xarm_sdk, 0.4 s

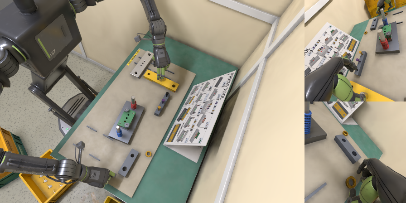R 526 -363 28, 0 0 -100, 94 34 0, 27, tips 17 18 107, 16 76 107, 6 44 74, -10 40 66, -21 39 60. L 511 205 155, 0 0 -100, -71 71 0, 70, tips 15 -4 124, 24 -89 126, 7 -89 125, -10 -40 66, -21 -40 59. Base. Camera 719 -380 972, -16 44 -88, 89 46 7
right.set_servo_cartesian([526.2, -363.0, 28.1, -179.8, -0.1, 110.1])
right.set_gripper_position(236)
right.move_thumb(16.5, 18.0, 106.7)
right.move_index(16.4, 75.6, 107.3)
right.move_middle(6.1, 43.6, 74.3)
right.move_ring(-10.0, 40.2, 66.0)
right.move_little(-21.3, 39.0, 59.7)
left.set_servo_cartesian([510.8, 204.8, 155.4, -179.9, -0.1, -135.1])
left.set_gripper_position(621)
left.move_thumb(14.7, -4.0, 124.4)
left.move_index(23.8, -89.0, 125.7)
left.move_middle(6.7, -89.3, 125.5)
left.move_ring(-9.7, -40.1, 65.9)
left.move_little(-21.4, -39.5, 59.3)
base.move(0.0, 0.0, 0.0)

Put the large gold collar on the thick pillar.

right.set_servo_cartesian([526.1, -362.0, 10.0, -179.8, -0.1, 110.1])
right.set_gripper_position(239)
right.move_thumb(16.8, 17.4, 106.3)
right.move_index(16.4, 75.8, 107.4)
right.move_middle(6.1, 44.0, 74.2)
right.move_ring(-10.0, 40.2, 66.5)
right.move_little(-21.0, 39.7, 59.3)
left.set_servo_cartesian([510.7, 204.8, 155.4, -179.9, -0.1, -135.1])
left.set_gripper_position(623)
left.move_thumb(14.8, -3.9, 124.3)
left.move_index(23.7, -89.2, 125.7)
left.move_middle(6.8, -89.5, 125.5)
left.move_ring(-9.7, -40.5, 65.2)
left.move_little(-21.2, -39.5, 59.4)
